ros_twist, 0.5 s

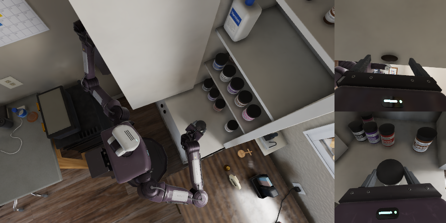R 537 -5 90, 73 29 -62, 37 -93 0, 73. L 174 466 575, 39 -92 0, 0 -1 100, 110. Camera 210 -175 1384, 12 27 -96, 91 -41 0

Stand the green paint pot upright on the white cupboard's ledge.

right_twist: {linear: {x: -0.001, y: 0.001, z: -0.019}, angular: {x: 0.00, y: 0.00, z: 0.00}}
right_gripper: {position: 0.110}
left_twist: {linear: {x: 0.001, y: 0.001, z: 0.000}, angular: {x: 0.00, y: 0.00, z: 0.00}}
left_gripper: {position: 0.110}
